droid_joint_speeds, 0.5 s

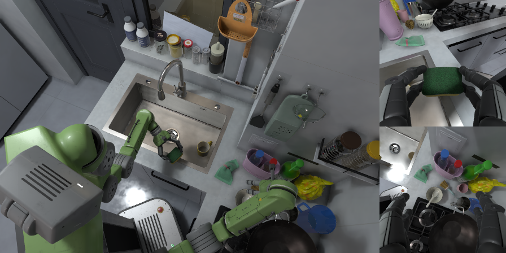R joints -7 26 49 52 133 148 153, 639 -76 1173, 20 23 -95, 93 -36 11, 126, tips 18 -74 147, 18 74 147, -18 74 147, -18 -74 147. L joints 54 -25 55 46 96 -136 16, 352 278 888, 30 -76 -58, -94 -33 -4, 63, tips 19 40 147, 18 -39 147, -18 -39 146, -18 40 147. Torso joints 836. Camera 292 -154 2217, 14 38 -91, 93 -37 -1

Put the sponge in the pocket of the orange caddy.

[0.00, 0.00, 0.00, 0.00, 0.00, 0.00, 0.00, 0.00, 0.000, 0.000, 0.000, 0.000, 0.000, 0.000, 0.000, 0.000, 0.000, 0.000, 0.000, 0.000, -0.26, 0.14, 0.14, 0.24, -0.15, 0.13, -0.17, 0.50, 0.000, 0.000, 0.000, 0.000, 0.000, 0.000, 0.000, 0.000, 0.000, 0.000, 0.000, 0.000, 0.000]
